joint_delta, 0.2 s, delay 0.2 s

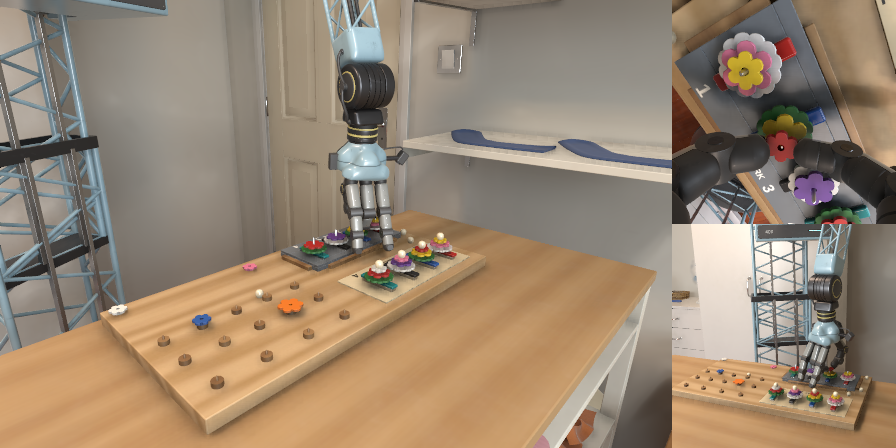R joints -24 76 -20 94 63 28 15, 667 108 69, -8 7 -99, 54 -84 -10, 17, tips 0 -23 158, 30 106 172, 0 17 160, -30 100 173. Torso joints 882. Camera 895 -757 373, -28 90 -32, 95 30 -1

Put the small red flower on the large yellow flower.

R503507503494501497500485t500503498i500505497m500496499r500500500
